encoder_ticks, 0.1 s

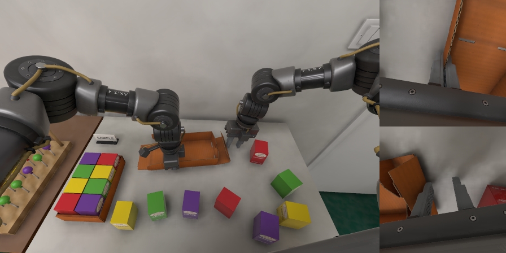R joints 100 39 -121 105 -56 4 -20, 504 -265 25, 1 14 -99, -9 -99 -14, 34. L joints 95 -3 -112 95 -67 2 93, 454 -11 18, 1 -1 -100, 100 -9 1, 1. Torso joints 686. Base. Head -10 47. Camera 125 -16 582, 67 -12 -73, -18 -98 0
3185,2487,666,3247,1407,2091,1825,34,3126,2010,773,3130,1287,2075,3108,1,686,0,0,2048,1933,2584

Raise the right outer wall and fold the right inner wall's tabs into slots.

3178,2538,697,3257,1460,2124,1794,36,3112,2005,762,3112,1295,2073,3095,0,686,0,0,2048,1933,2584
